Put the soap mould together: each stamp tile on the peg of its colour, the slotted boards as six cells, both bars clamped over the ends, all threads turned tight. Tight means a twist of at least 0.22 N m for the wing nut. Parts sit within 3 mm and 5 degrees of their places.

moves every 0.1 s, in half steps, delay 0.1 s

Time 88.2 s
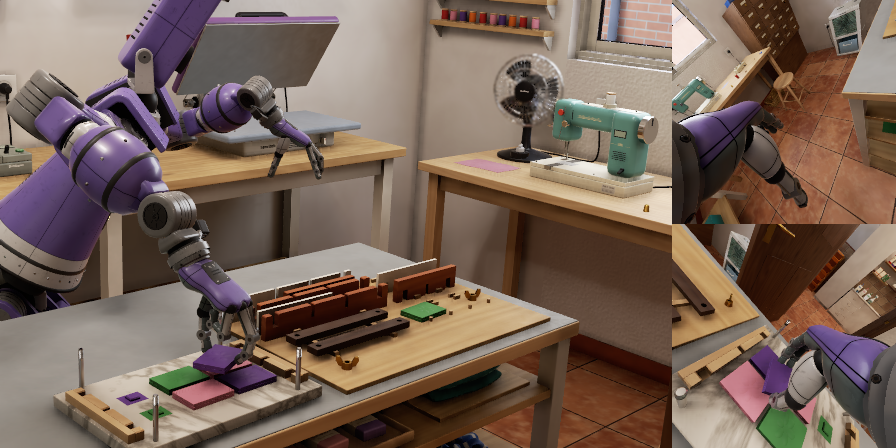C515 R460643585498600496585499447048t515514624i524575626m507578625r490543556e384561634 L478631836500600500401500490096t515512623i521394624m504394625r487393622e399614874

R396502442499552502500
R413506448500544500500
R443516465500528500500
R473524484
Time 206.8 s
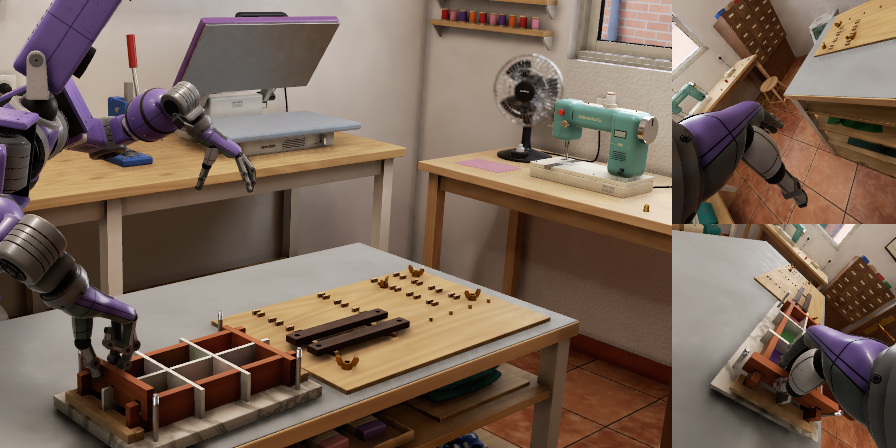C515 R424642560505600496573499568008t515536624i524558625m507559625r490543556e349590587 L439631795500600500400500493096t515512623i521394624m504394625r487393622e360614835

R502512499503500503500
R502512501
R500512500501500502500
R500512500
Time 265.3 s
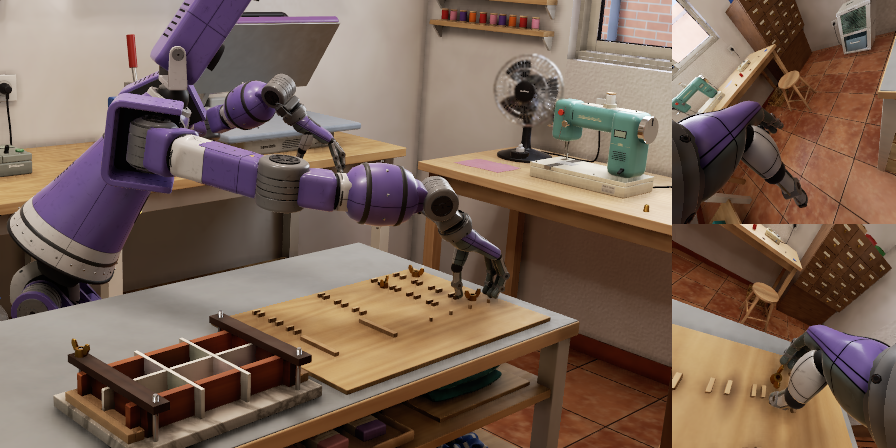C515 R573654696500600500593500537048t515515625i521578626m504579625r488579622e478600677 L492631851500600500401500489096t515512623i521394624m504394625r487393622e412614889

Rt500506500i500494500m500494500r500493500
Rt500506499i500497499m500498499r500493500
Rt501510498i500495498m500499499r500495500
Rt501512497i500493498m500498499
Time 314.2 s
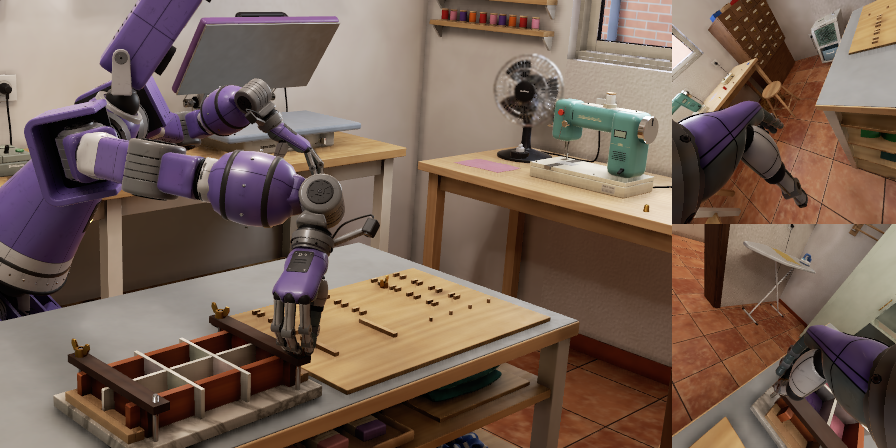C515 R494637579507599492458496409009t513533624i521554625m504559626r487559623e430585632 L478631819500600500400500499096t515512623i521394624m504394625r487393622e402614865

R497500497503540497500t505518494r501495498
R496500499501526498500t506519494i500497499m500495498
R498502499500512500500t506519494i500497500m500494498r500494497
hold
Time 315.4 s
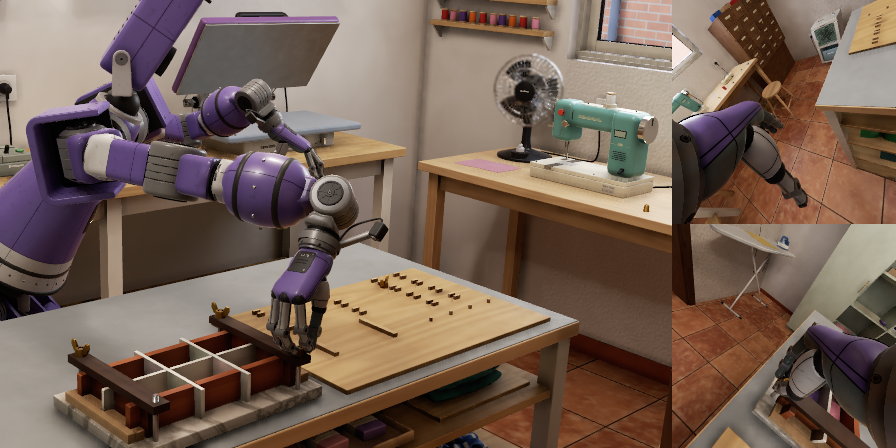C515 R493637579507599492447497415008t513532624i521549622m504561626r488562622e434587635 L478631819500600500400500499096t515512623i521394624m504394625r487393622e403614865

R501474502500490500500t501494500i500513502m500506500r500506500
R501474502i500513502r500504500
R500482500t501497500i500510502
Rt501499500i500505501
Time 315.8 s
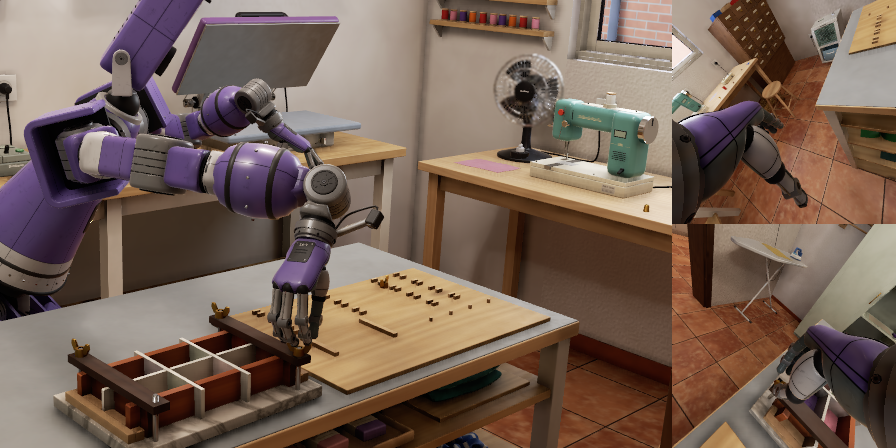C515 R494633579507599492454496411022t514527624i521561624m504567626r488568622e431583633 L478631819500600500400500499096t515512623i521394624m504394625r487393622e403614865

R500498500
Ri500502500m500500499r500499500
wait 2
R499486502500498500500t500504500i500496500m500495500r500496500
R497476503500490500500t500505500m500496500
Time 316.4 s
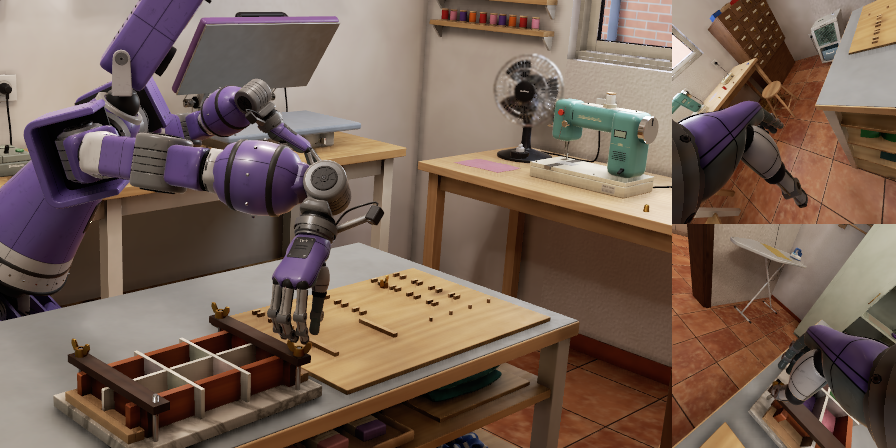C515 R493632579507599492454497411026t515526624i521567625m504567625r488568622e431583633 L478631819500600500400500499096t515512623i521394624m504394625r487393622e403614865

R487478511499472502500m500496500
R476490520501452502500t501505499m500499500
R472498525501440502500t500501500
R471502529502436501500t500503500i500498500m500499500
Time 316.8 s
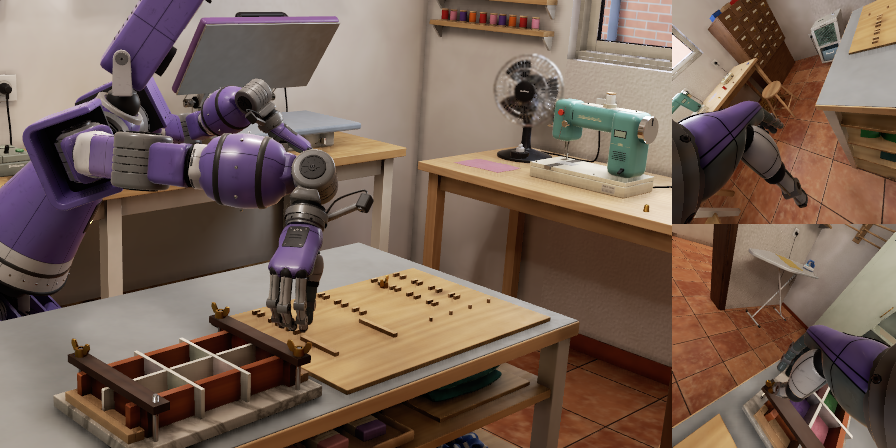C515 R491628582507600493471496404017t515531624i521563625m504563625r488564622e421582627 L478631819500600500400500499096t515512623i521394624m504394625r487393622e403614865

R472502527501438502500t500498500i500500501m501500500
R472500527503436503500t500499500
R472500527503436503500
R469500529501436502500
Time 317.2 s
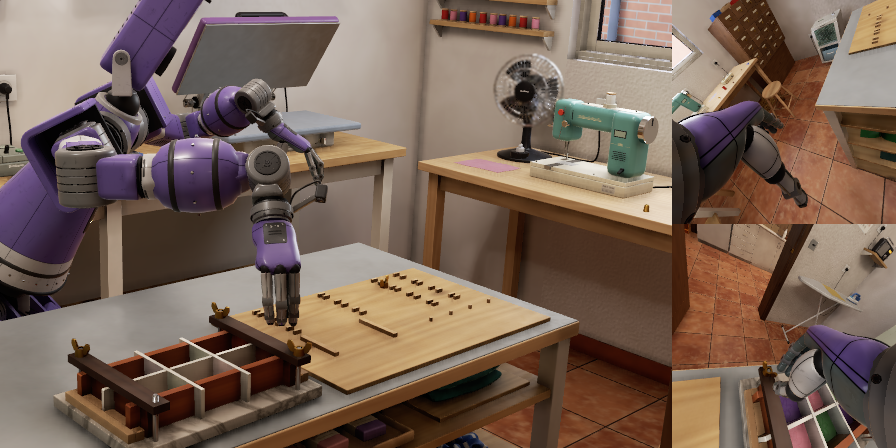C515 R485628588508600498517496401016t515532624i521563626m504563625r488564622e402587619 L478631819500600500400500499096t515512623i521394624m504394625r487393622e403614865

R472500527501436502500i500500499m499500500
R472500527501436502500
R472500527501436502500
R472500527499436502500
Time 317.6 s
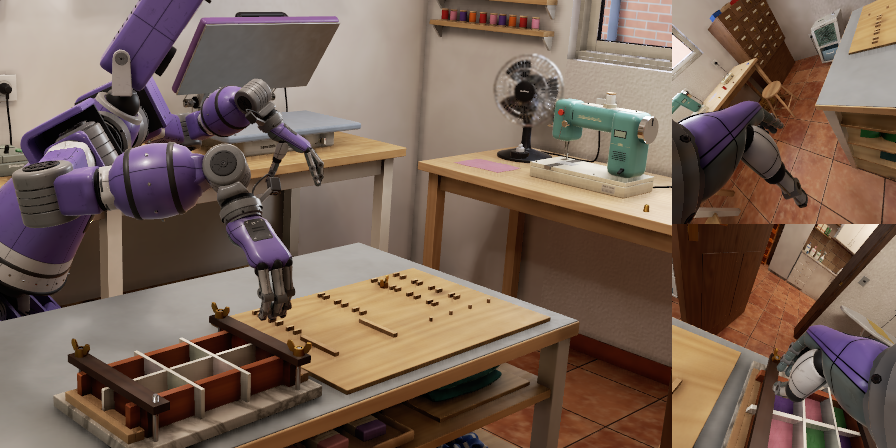C515 R479628594506600501559497419017t515531624i521563625m504563625r488564622e387595617 L478631819500600500400500499096t515512623i521394624m504394625r487393622e403614865

R472500527499436502500
R471502529499436502500
R472502527499436502500e466504503
R472500527499436502500e474502503
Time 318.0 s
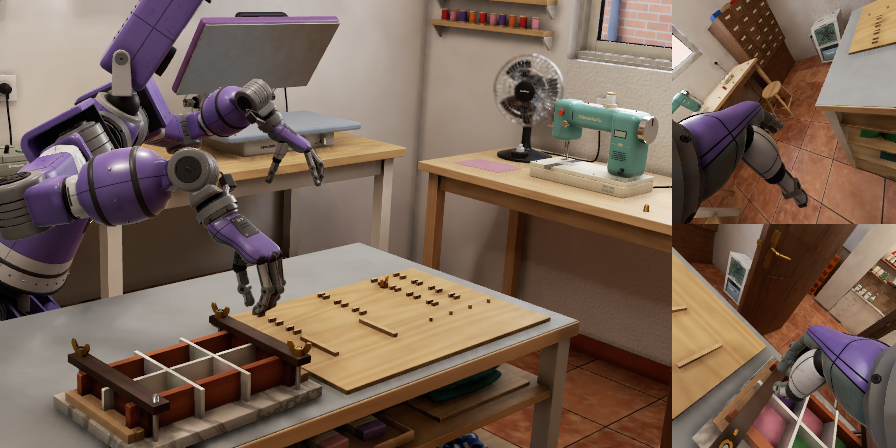C515 R473628599504600502589498454017t515531624i521563625m504563625r488564622e377599618 L478631819500600500400500499096t515512623i521394624m504394625r487393622e403614865

R472500527499436502500e482508503
R473498528499436502500
R473500528499436502500
R471502529499434502500
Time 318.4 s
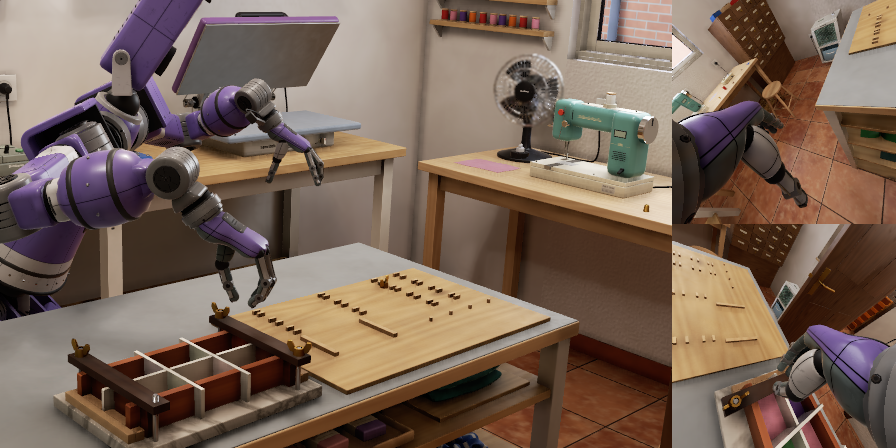C515 R467628605502600502600498498017t515531624i521563625m504563625r488564622e373601618 L478631819500600500400500499096t515512623i521394624m504394625r487393622e403614865

R469502529498434501500
R471500529498434501500
R471500529499436502500
R472500527500438500500
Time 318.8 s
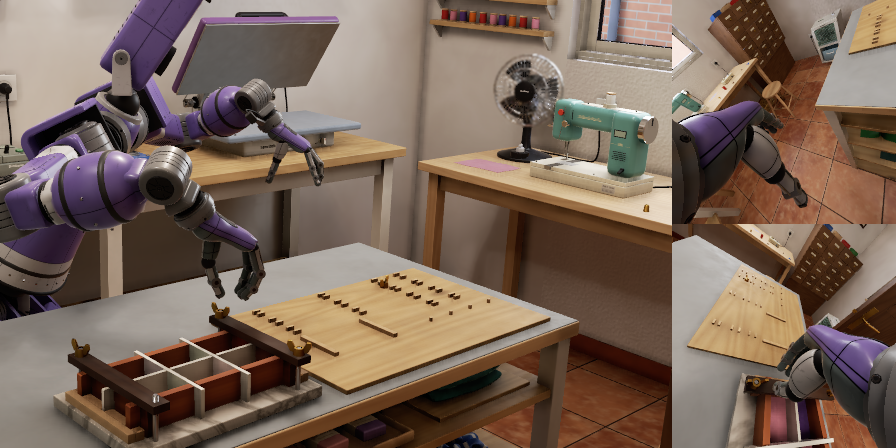C515 R461628611500600501590499543017t515531624i521563625m504563625r488564622e373600618 L478631819500600500400500499096t515512623i521394624m504394625r487393622e403614865

R473502528498440499500
R476506525498446501500
R485516517499464502500
R492524506499482502500
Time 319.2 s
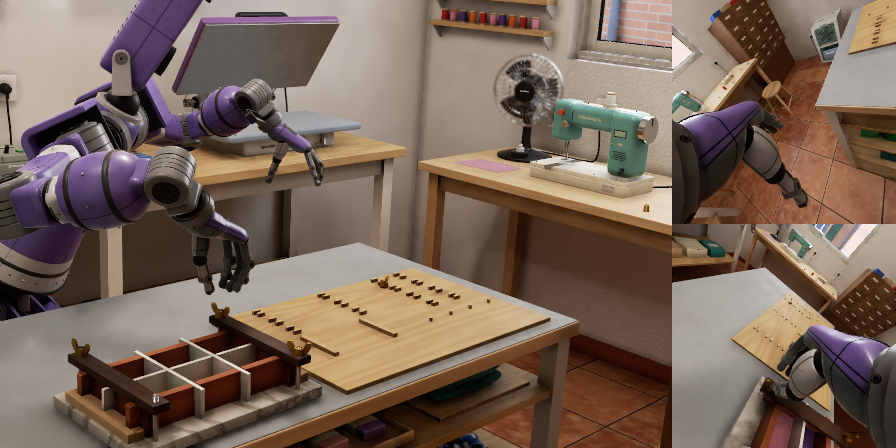C515 R455628617500600500565500576017t515531624i521563625m504563625r488564622e376599618 L478631819500600500400500499096t515512623i521394624m504394625r487393622e403614865

R498518501
R500508500500500500500
R500502500
hold
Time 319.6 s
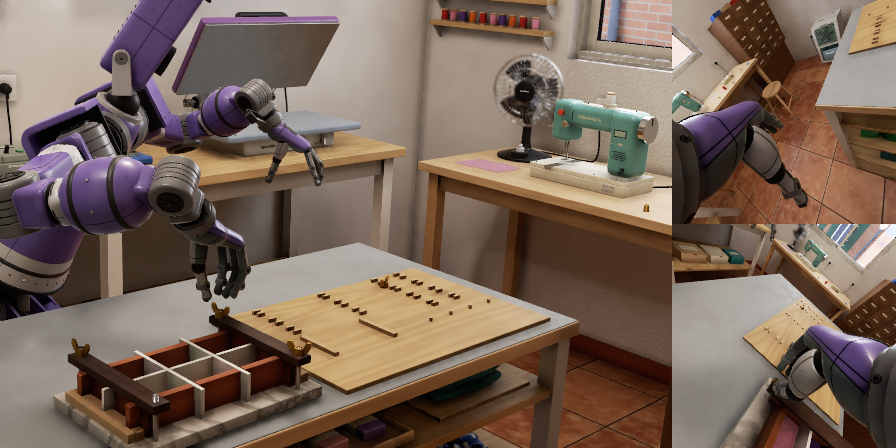C515 R454631618500600500558500581017t515531624i521563625m504563625r488564622e376599618 L478631819500600500400500499096t515512623i521394624m504394625r487393622e403614865

hold
R500512500
R501524498500498500500
R501530498
R500526500
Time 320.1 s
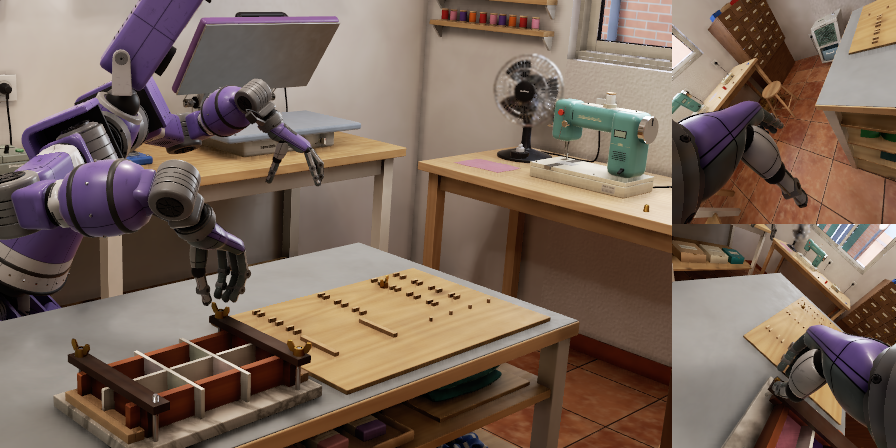C515 R454634618500600500558500582017t515531624i521563625m504563625r488564622e375599618 L478631819500600500400500499096t515512623i521394624m504394625r487393622e403614865

R499516502
hold
hold
hold
